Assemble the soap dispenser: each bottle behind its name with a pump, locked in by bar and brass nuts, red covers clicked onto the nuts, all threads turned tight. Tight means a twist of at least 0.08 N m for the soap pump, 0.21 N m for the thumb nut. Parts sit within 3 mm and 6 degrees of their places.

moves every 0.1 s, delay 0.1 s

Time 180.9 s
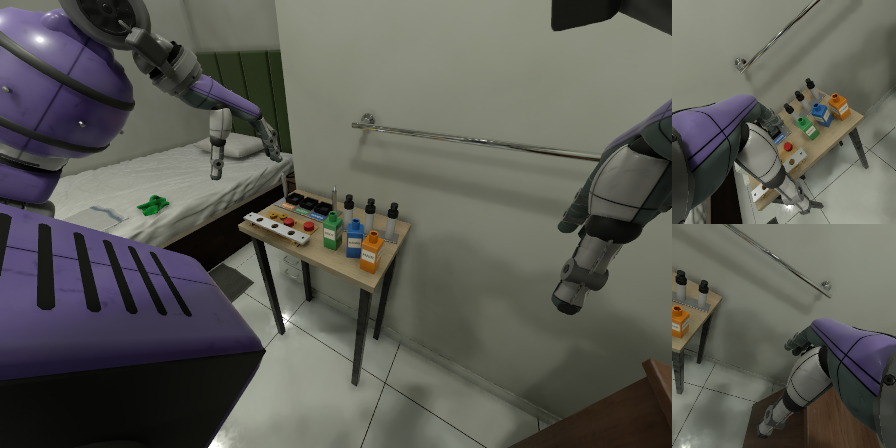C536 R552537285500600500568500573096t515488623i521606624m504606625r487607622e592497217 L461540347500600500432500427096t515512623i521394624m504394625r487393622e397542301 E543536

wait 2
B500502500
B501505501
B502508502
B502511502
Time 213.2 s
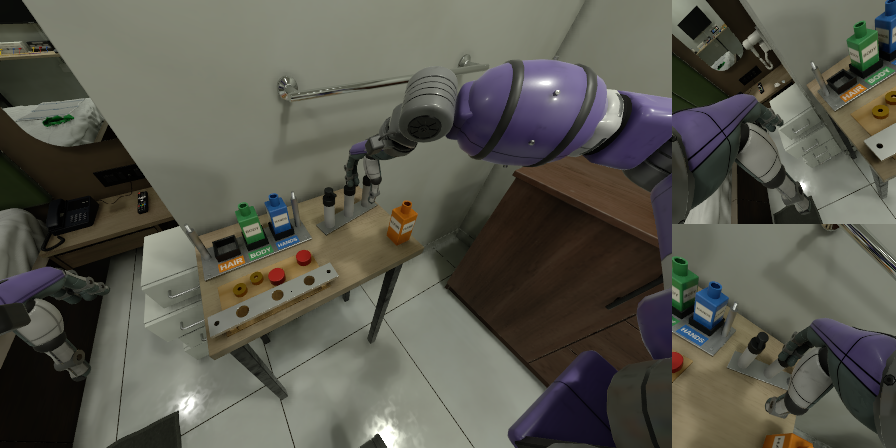C545 R515577351500600500451500587055t515511624i524582626m507582626r490540566e601531301 L417581278500600500549500413096t515512623i521394624m504394625r487393622e384533195 E471545

R548502497
R541504498
R527507499
R515508500
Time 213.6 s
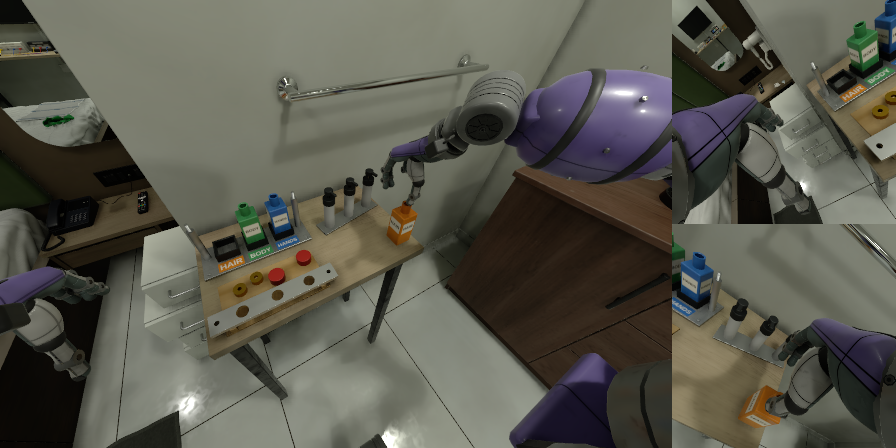C545 R535577350500600500451500587055t515511624i524582626m507582626r490540566e612533287 L417581278500600500549500413096t515512623i521394624m504394625r487393622e384533195 E471545

R506506500
hold
hold
hold
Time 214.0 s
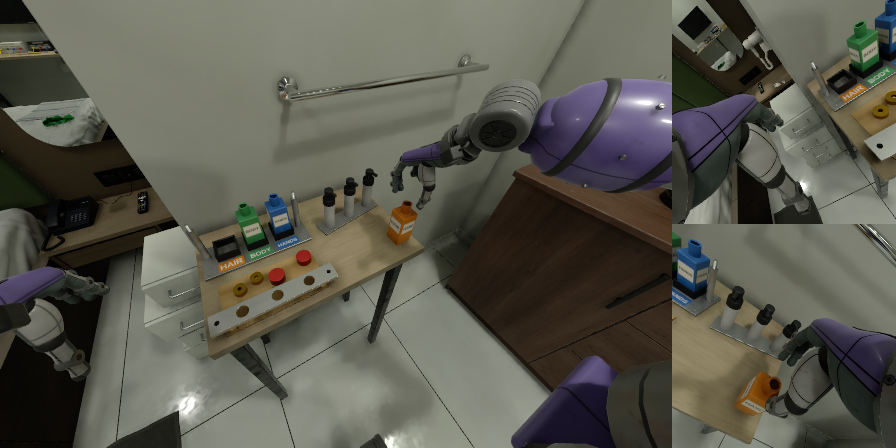C545 R541580349500600500451500587055t515511624i524582626m507582626r490540566e614533284 L417581278500600500549500413096t515512623i521394624m504394625r487393622e384533195 E471545

R500506500
R499512500
R499520500
R499523500
R500524500
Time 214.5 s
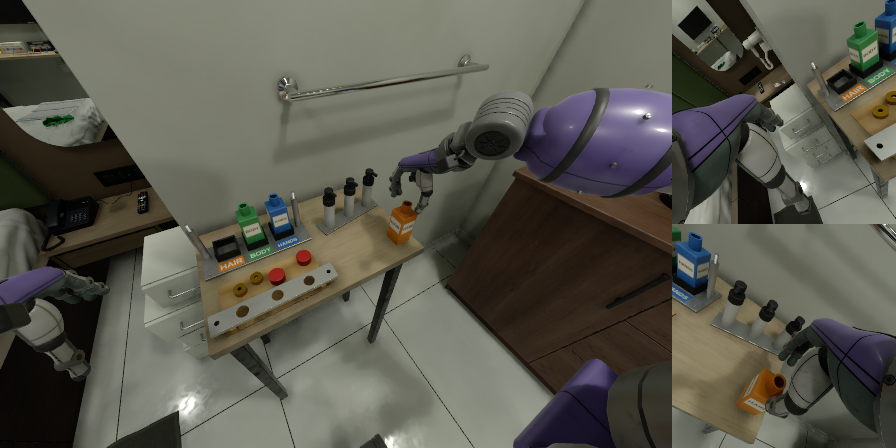C545 R541584349500600500451500587055t515511624i524582626m507582626r490540566e614533284 L417581278500600500549500413096t515512623i521394624m504394625r487393622e384533195 E471545

R500521500
R500516500
R500512500
hold
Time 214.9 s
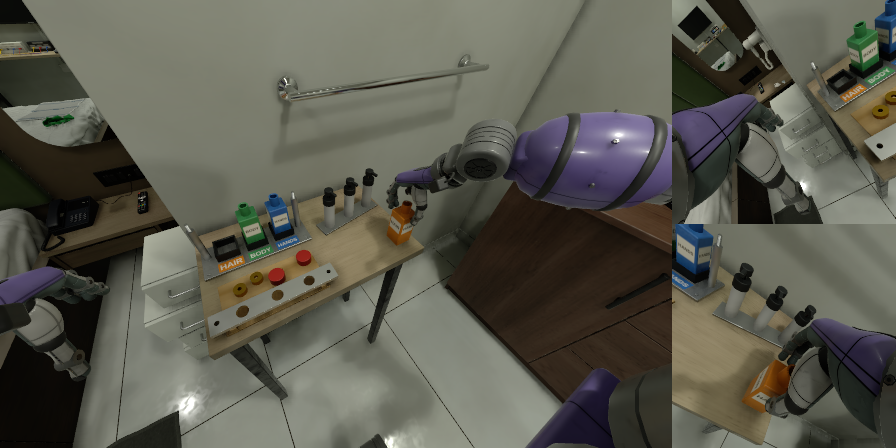C545 R541593349500600500451500587055t515511624i524582626m507582626r490540566e614534285 L417581278500600500549500413096t515512623i521394624m504394625r487393622e384533195 E471545

R500502500
hold
hold
Rt500505500i500496500m500494500
R500500500500501500500
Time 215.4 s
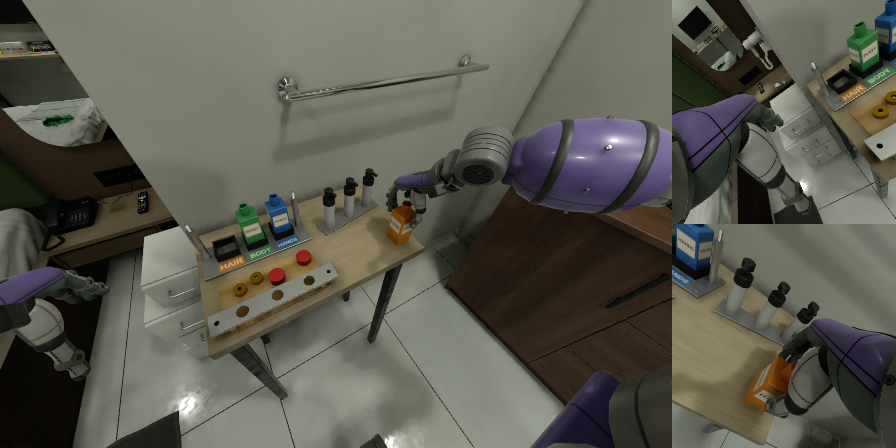C545 R541595349500600500451500587055t515511624i524582626m507582626r490540566e614534285 L417581278500600500549500413096t515512623i521394624m504394625r487393622e384533195 E471545

Rt500505500i500495500
R500500500500500500500t500504500i500495500m500494500
Rt500504500i500494500m500494500
R499499500t500504500i500494500m500494500
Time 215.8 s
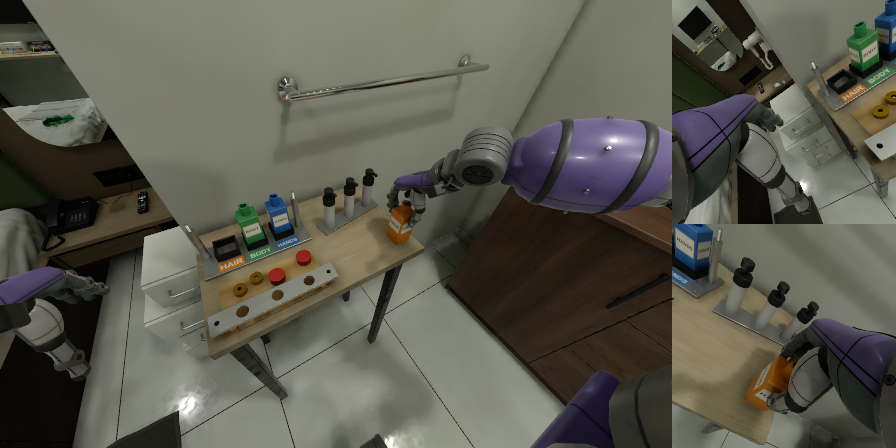C545 R541595349500600500452500588043t515517624i524576626m507575626r490540566e614534285 L417581278500600500549500413096t515512623i521394624m504394625r487393622e384533195 E471545

R496493499t500499500i500494500m500499499
R491487496t500504499i500498499m500497498
R477483491t500511498i499496499m500495498r500500498
R462483485t501518497i499495498m499493498r500500497
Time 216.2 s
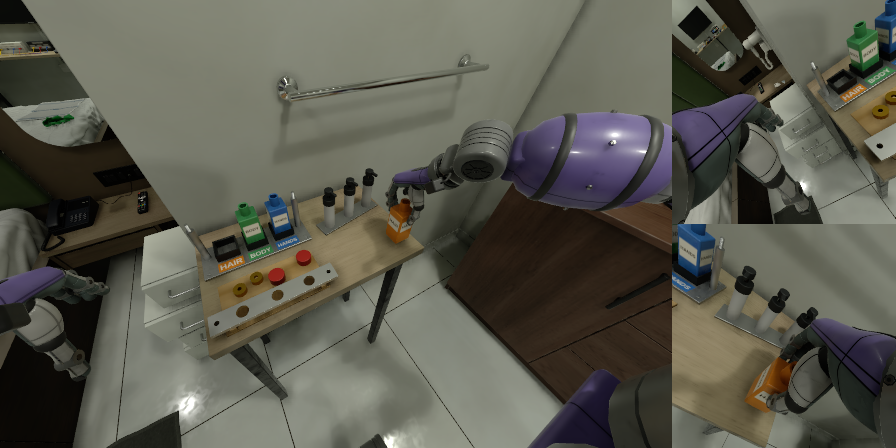C545 R539591348500600500452500588041t515516624i524572626m507572625r490541566e613534286 L417581278500600500549500413096t515512623i521394624m504394625r487393622e384533195 E471545

R451484482t501518497i499493498m499492498
R448485480i499492498r500500497e473495535
R446484479m500491498r500500497e466491538
R445483479e462489538
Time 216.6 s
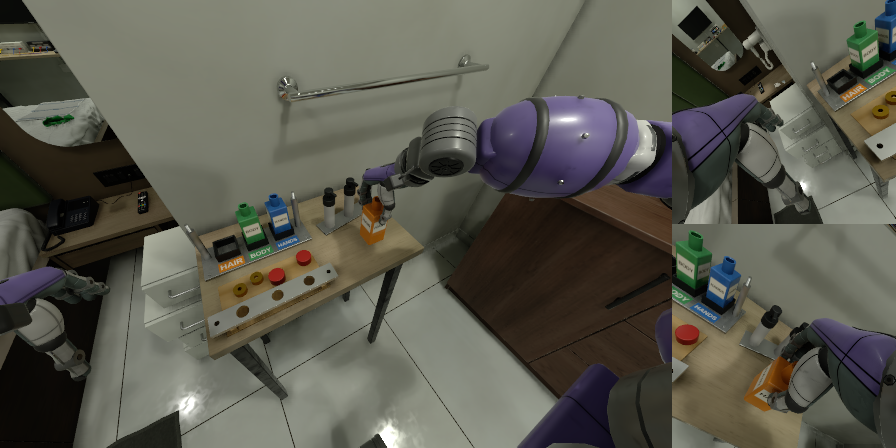C545 R519585341500600500452500588039t515518624i523572625m506572625r490541562e605534296 L417581278499600500549500413096t515512623i521394624m504394625r487393622e384533196 E471545

R446485479r500500497e455491537
R445484478e451489535
R447485479e446489531
R446484480r500501498e444487527
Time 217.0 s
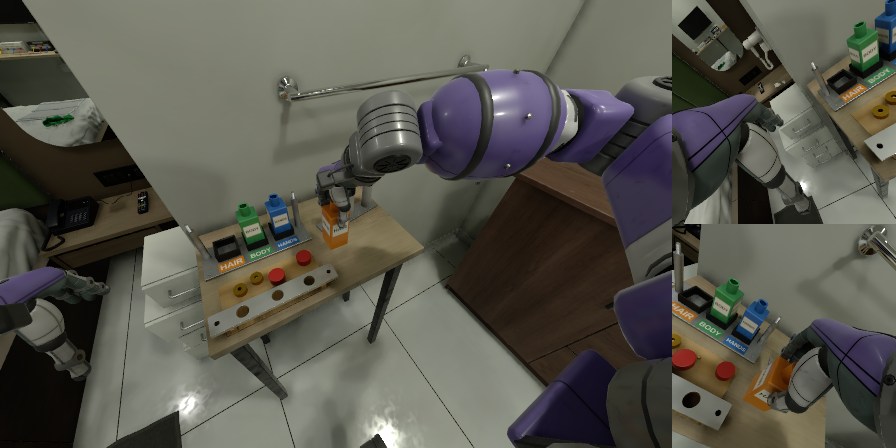C545 R497578332500600500452500588039t515518624i523572625m506572625r490541559e588529311 L417581278499600500549500413096t515512623i521394624m504394625r487393622e384533196 E471545

R446484482e442487522
R444483485e439487518
R444485491r499501499e441488511
R443484498e442489506
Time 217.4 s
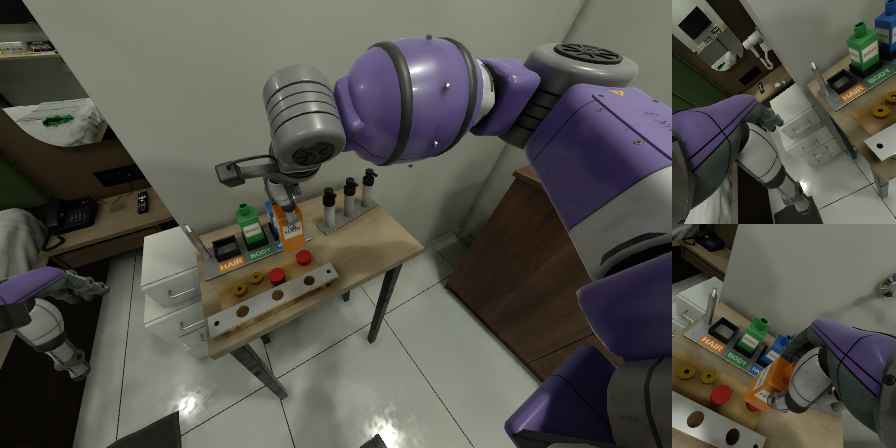C545 R477573326500600500452500588039t515518624i523572625m506572625r490542557e563524321 L417581278499600500549500413096t515512623i521394624m504394625r487393622e384533196 E471545

R443484506e444489501
R444486512
R447490518
R450497521
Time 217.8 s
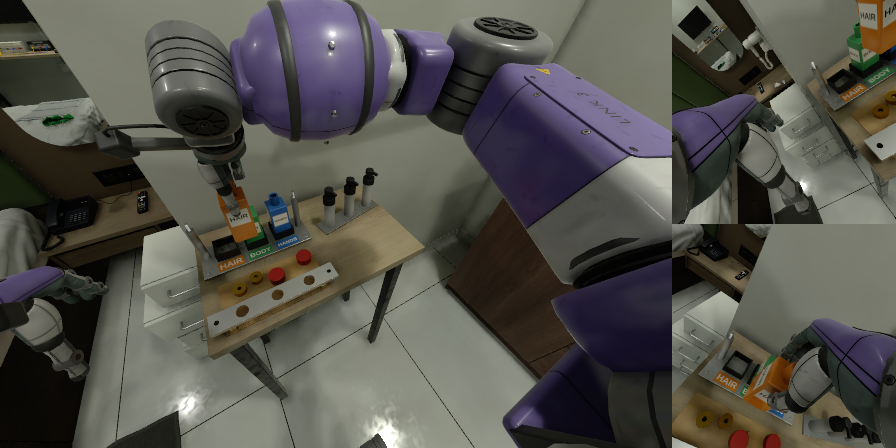C545 R451565328501600500452501588039t515518624i523572625m506572625r489542556e540519322 L417580278499600500549500413096t515512623i521394624m504394625r487393622e384532195 E471545

R457513521
R465529518
R477541512
R488544507
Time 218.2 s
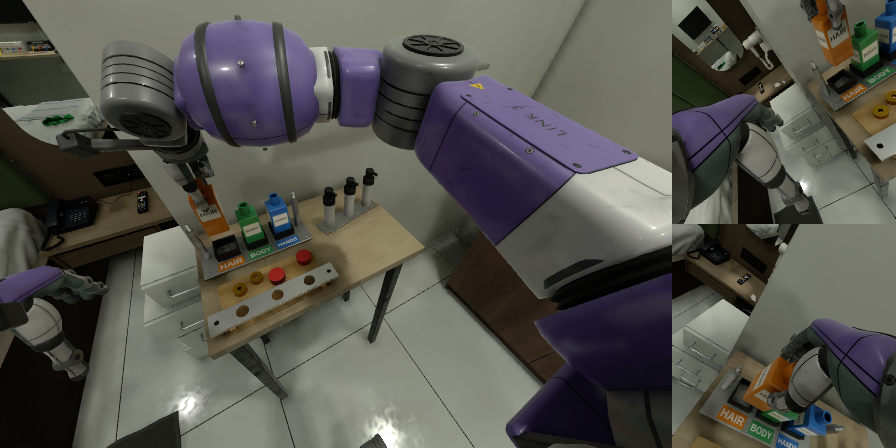C545 R434572335501600499452501588039t515518624i523572625m506572625r489542556e523522319 L417580278499600500549500413096t515512623i521394624m504394625r487393622e384532195 E471545

R496536504
R499524502
R500511501
hold
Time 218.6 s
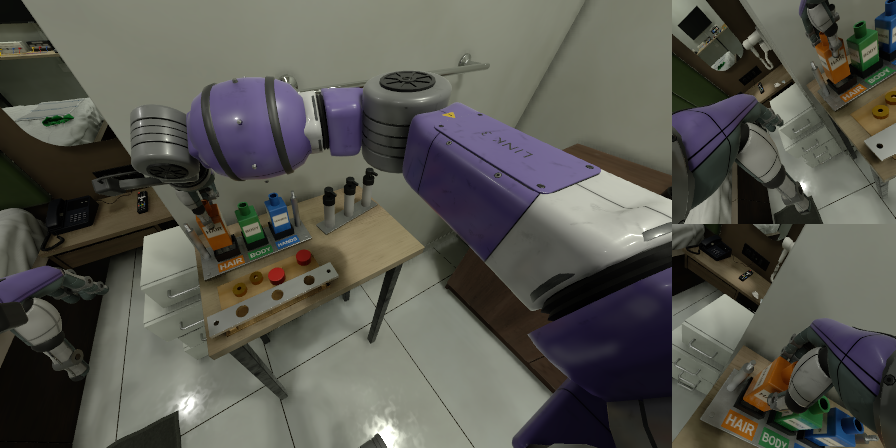C545 R432584336500600500452500588039t515518624i523572625m506572625r489542556e520529319 L417580278500600500549500413096t515512623i521394624m504394625r487393622e384532195 E471545

hold
hold
R500501500
R501503500500499499500
R502505500500498499500
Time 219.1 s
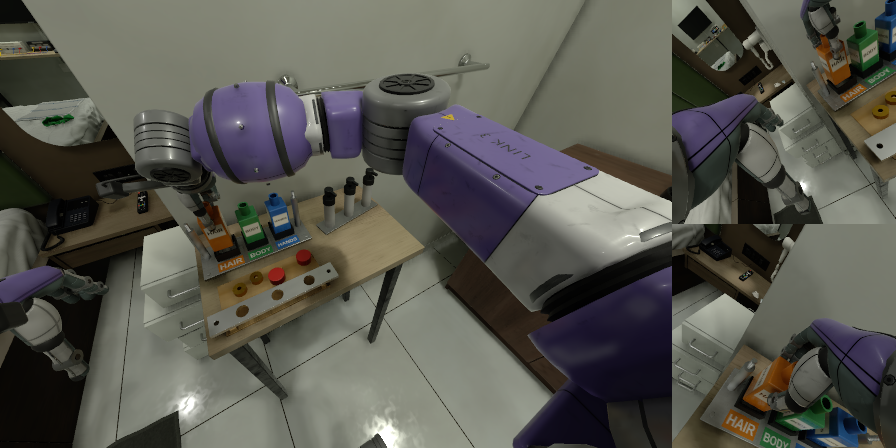C545 R432585337500600500452500588039t515518624i523572625m506572625r489542556e520530319 L417580278500600500549500413096t515512623i521394624m504394625r487393622e384532195 E471545

R501506500
R500506500
R500506500
R500506500
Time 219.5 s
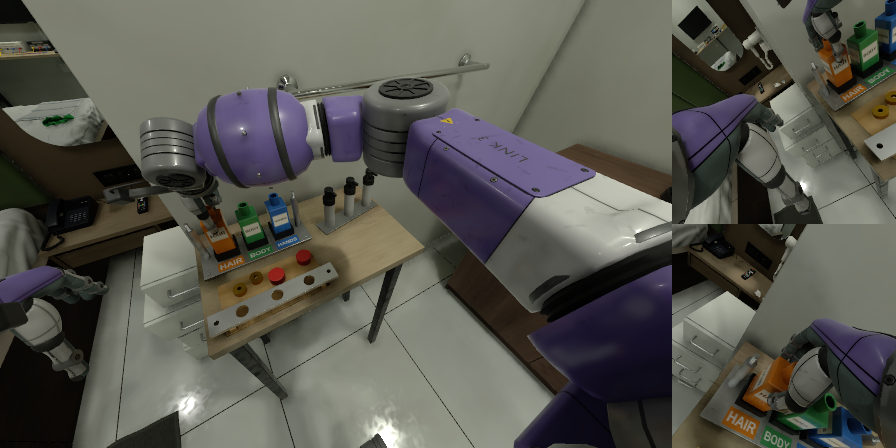C545 R433588337501600500450500587039t515518624i523572625m506572625r489542556e520531319 L417580278500600500549500413096t515512623i521394624m504394625r487393622e384532195 E471545

R500506500
R500506500
R500506500
R500506500
